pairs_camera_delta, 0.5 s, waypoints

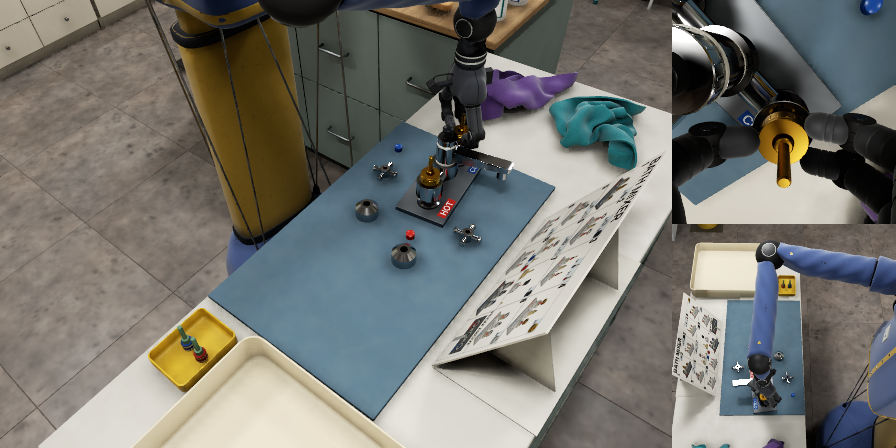R 271 -194 1214, 7 67 74, -21 -72 66, 31, tips 0 -29 158, 15 24 159, -15 24 159. Camera 885, -7 -67 -74

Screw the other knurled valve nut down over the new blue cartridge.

position x=+0 y=+0 z=+2 rotation rx=-3.6 ry=-30.7 rz=-34.0 grip=+5 thumb thumb_x=+0 thumb_y=-1 thumb_z=+0 index index_x=+0 index_y=+3 index_z=+0 middle middle_x=+0 middle_y=+2 middle_z=+0
